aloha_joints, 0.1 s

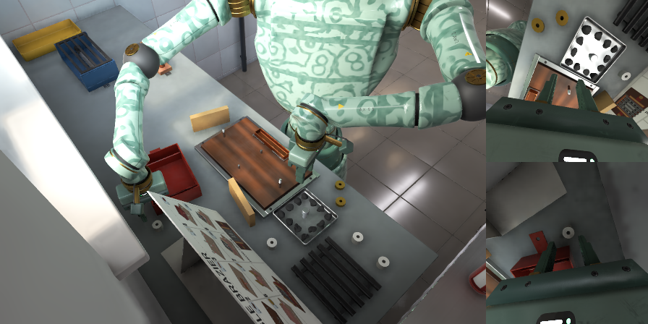R joints 73 46 -73 70 103 -92 11, 578 -354 61, 7 5 -100, 63 -78 0, 44. L joints 98 14 -106 105 112 -88 8, 401 11 113, 0 0 -100, 94 -34 0, 38. Torso joints 310. Base. Camera 943 29 828, -59 -20 -78, -26 97 -5
[1.717, 0.240, -1.857, 1.838, 1.946, -1.540, 0.141, 0.34, 1.275, 0.801, -1.282, 1.217, 1.800, -1.613, 0.190, 0.40, 0.310, 0.000, 0.000, 0.000]

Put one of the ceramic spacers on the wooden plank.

[1.717, 0.240, -1.857, 1.838, 1.947, -1.540, 0.141, 0.34, 1.249, 0.780, -1.269, 1.163, 1.768, -1.558, 0.130, 0.40, 0.310, 0.000, 0.000, 0.000]
